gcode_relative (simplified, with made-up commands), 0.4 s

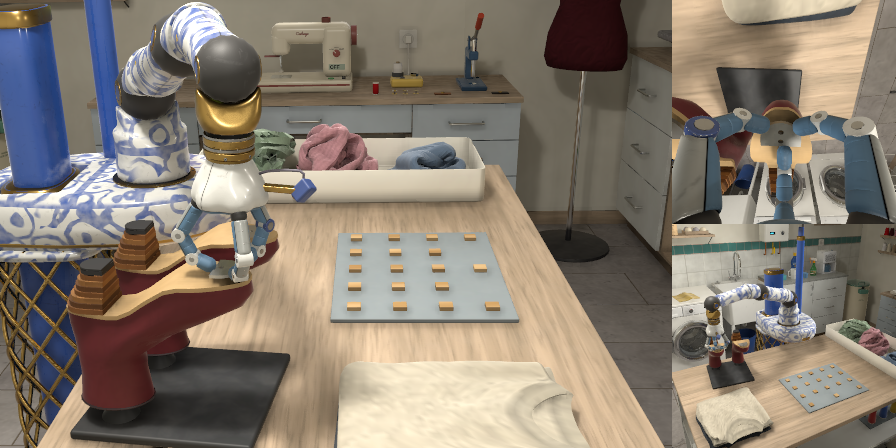R 302 -581 238, -6 2 -100, -59 -81 2, 32, tips 0 -26 133, 17 10 132, -23 14 133. Base. Camera 463 -1462 637, -3 93 -36, 100 3 -2

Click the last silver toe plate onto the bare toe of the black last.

G91 G1 X-0.3 Y-0.3 Z-3.2 A0.4 B-0.3 C0.0 S34.2
M100 (thumb) 0.0 -6.8 3.1
M100 (index) 6.5 3.8 3.3
M100 (middle) -7.8 5.3 4.0
